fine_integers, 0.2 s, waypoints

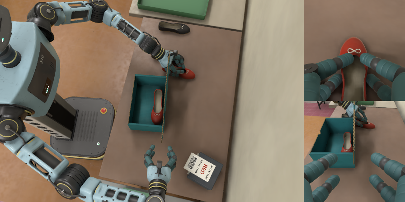R 592 -246 222, 0 87 -50, 100 0 0, 46, tips 19 -31 131, 19 31 131, -19 31 131, -19 -31 131. L 655 199 35, 74 -22 -64, -22 -97 7, 8, tips 19 15 128, 19 -9 126, -19 -26 130, -19 25 130. Base. Camera 610 -378 1158, -7 33 -94, 100 9 -4
59179,-24617,22244,-15827,-15847,-9157,4573,1857,-3112,13056,1857,3081,13071,-1857,3081,13071,-1857,-3081,13070,65521,19943,3467,26980,-2582,12433,763,1856,1509,12750,1857,-874,12602,-1857,-2550,13036,-1857,2535,13032,0,0,0

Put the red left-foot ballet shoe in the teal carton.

59177,-24610,22243,-15811,-15854,-9172,4618,1857,-3120,13053,1857,3144,13077,-1857,3143,13077,-1857,-3144,13076,65352,20037,3990,26982,-2581,12431,674,1856,1518,12773,1857,-798,12544,-1857,-702,12445,-1857,793,12533,8,4,0
